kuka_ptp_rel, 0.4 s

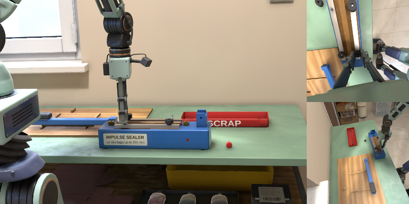R joints 54 34 18 119 -19 30 -121, 357 -261 105, 0 1 -100, -99 -15 0, 22. Torso joints 417. Base. Camera -1110 -613 504, 96 17 -23, 16 -99 -5

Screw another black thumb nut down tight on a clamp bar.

PTP_REL {A1 -9.36, A2 -0.94, A3 -10.80, A4 -0.07, A5 12.07, A6 -0.82, A7 34.55}
GRIP(13.6)
